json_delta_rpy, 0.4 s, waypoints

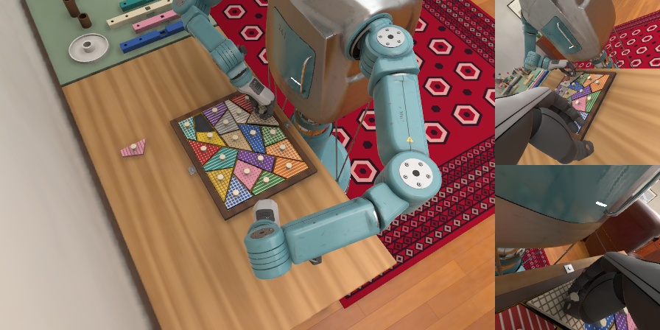R 244 23 42, 0 0 -100, -50 86 0, 8, tips 15 34 124, 21 58 126, 4 55 125. L 450 398 182, 0 0 -100, 42 91 0, 25, tips 15 -27 125, 21 -67 126, 4 -66 126. Base. Camera 614 622 986, -22 -42 -88, -87 49 -1

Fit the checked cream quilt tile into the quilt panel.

{"right": {"position": {"x": 0.4, "y": 0.8, "z": -12.8}, "rotation": {"roll": 0.0, "pitch": 0.0, "yaw": -2.5}, "grip": 0.00, "thumb": {"thumb_x": 0.3, "thumb_y": 4.0, "thumb_z": -0.9}, "index": {"index_x": -0.2, "index_y": -3.4, "index_z": -1.0}, "middle": {"middle_x": 0.1, "middle_y": 0.0, "middle_z": -0.5}}, "left": {"position": {"x": -0.3, "y": -0.1, "z": -0.1}, "rotation": {"roll": -0.2, "pitch": 0.1, "yaw": -0.5}, "thumb": {"thumb_x": -0.1, "thumb_y": -0.2, "thumb_z": 0.0}, "index": {"index_x": 0.0, "index_y": -0.7, "index_z": -0.2}, "middle": {"middle_x": 0.1, "middle_y": 0.4, "middle_z": -0.9}}, "base": {"forward": -0.2, "left": 0.4, "turn_left": 0.0}}
